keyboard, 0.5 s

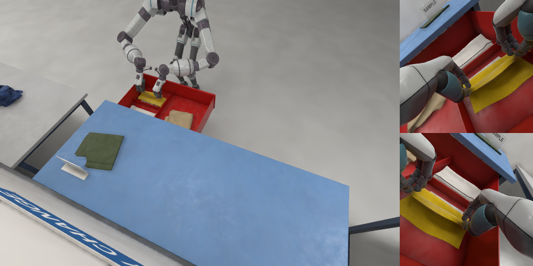R -564 1315 1351, 2 100 7, -36 7 -93, 0, tips 23 51 151, 31 71 154, 6 68 152. L -395 1315 1276, 3 100 7, 52 -8 85, 0, tips 23 -52 151, 31 -70 154, 6 -66 153. Base. Camera 2011, -1 84 54, 100 2 0

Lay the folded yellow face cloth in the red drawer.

R> d8 f30 w18 L> d8 f30 w16
